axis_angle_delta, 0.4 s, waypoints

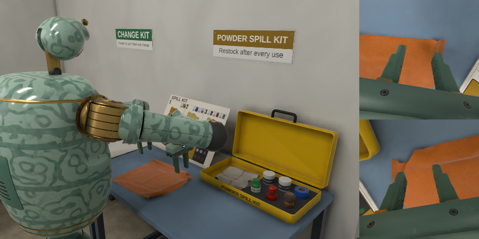R 459 -159 74, 10 -2 -99, -98 14 -10, 40. L 495 92 77, 11 0 -99, 98 -15 11, 40. Base. Camera -406 -864 653, 73 60 -31, 63 -78 -2

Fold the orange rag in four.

right position: -6.6 0.0 1.2; rotation: 0.14 0.99 -0.08 6.1
left position: -6.4 2.1 1.1; rotation: 0.12 0.99 0.00 6.4
base: 0.0 0.0 0.0
